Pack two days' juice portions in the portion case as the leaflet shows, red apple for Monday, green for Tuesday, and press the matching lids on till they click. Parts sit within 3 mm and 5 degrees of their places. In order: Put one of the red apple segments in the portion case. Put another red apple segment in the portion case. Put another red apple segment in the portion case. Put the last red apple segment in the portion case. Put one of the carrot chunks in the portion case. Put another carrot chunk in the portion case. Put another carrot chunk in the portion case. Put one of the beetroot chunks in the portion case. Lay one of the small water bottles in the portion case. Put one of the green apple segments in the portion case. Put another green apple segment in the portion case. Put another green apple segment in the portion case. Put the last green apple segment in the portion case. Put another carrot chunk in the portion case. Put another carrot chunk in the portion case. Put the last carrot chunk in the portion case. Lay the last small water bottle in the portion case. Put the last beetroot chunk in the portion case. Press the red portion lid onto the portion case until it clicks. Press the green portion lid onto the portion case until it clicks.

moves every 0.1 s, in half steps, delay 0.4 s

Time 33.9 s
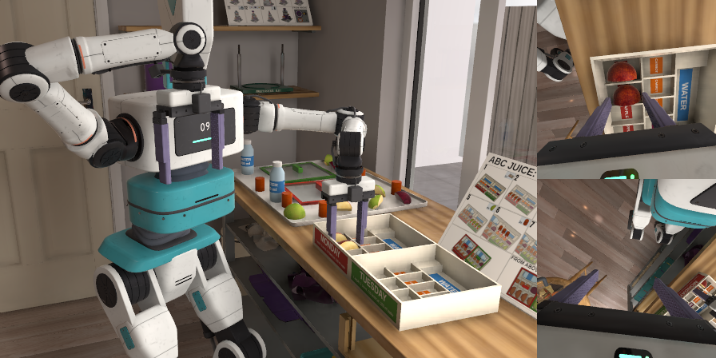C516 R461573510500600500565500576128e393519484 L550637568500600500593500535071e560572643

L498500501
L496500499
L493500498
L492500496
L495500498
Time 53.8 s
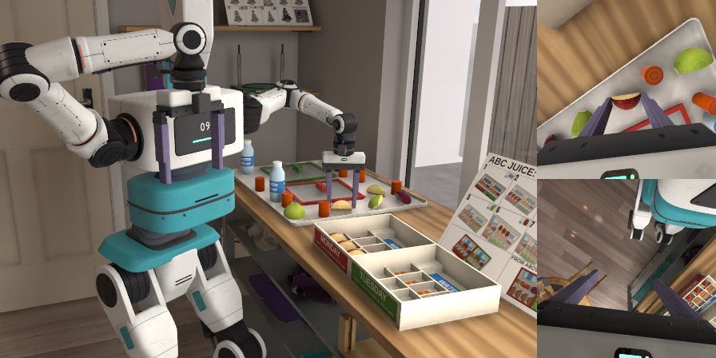C516 R461573510500600500565500576128e392519484 L558640648500600500400500506067e514559708

L502424455500494500500e542512481
L501444423501492502500e576512461
L502466394501488502500
L502482377500486500500
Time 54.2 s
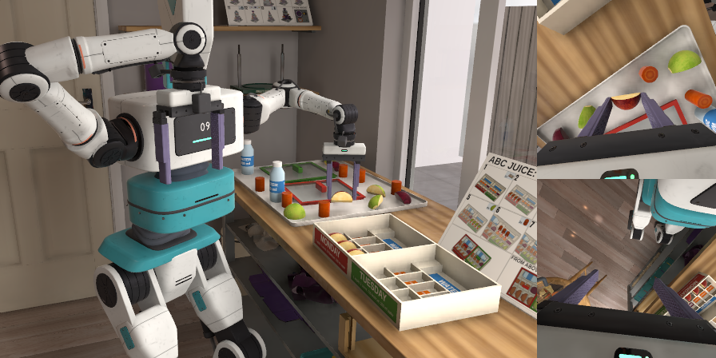C516 R461573510500600500566500576128e393519484 L558631648500600500400500506067e513559708

L502490370500486500500
L501494368499486498500
L501496368497484499500
L501498368497484499500
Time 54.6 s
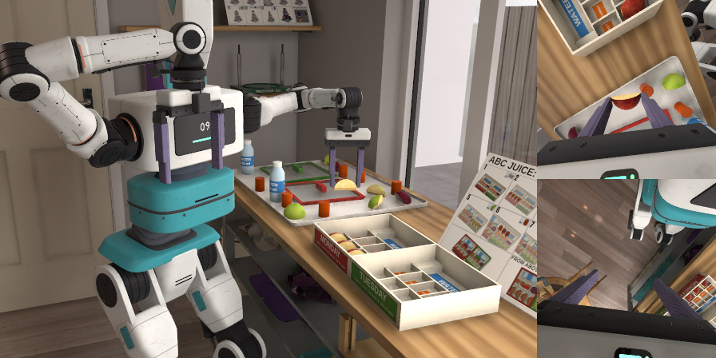C516 R461573510500600500565500576128e393519484 L558618632500600501400500500067e529562699

L503500366497486499500e556502373
L503502366497486499500
L503504368497484499500
L503510368497484499500
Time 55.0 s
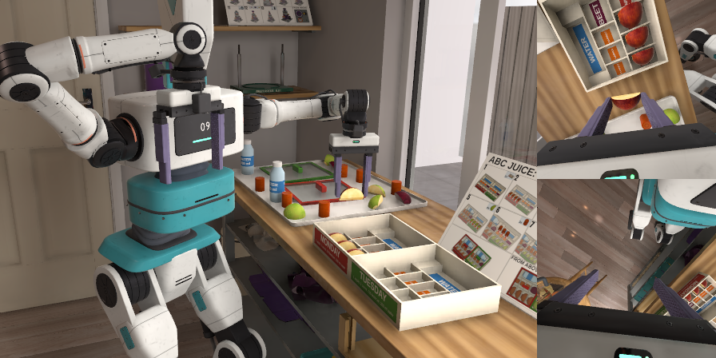C516 R461573510500600500565500576128e393519484 L559616607500600501400500490067e551565675

L502514370497486499500
L502518383497488499500
L504520401497490499500
L504522431497492499500
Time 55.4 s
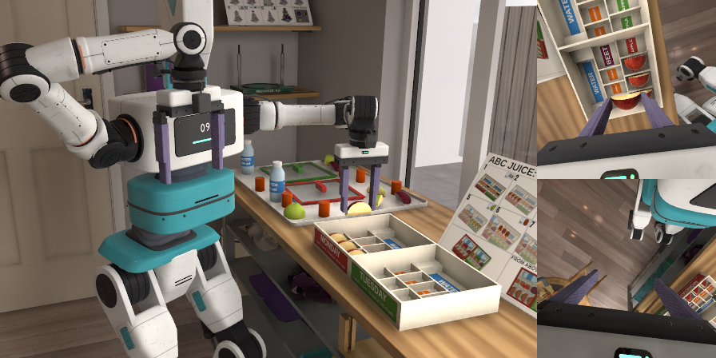C516 R461573510500600500565500576128e393519484 L559617574500600501403500477067e560566646

L503520461
L503514484
hold
hold
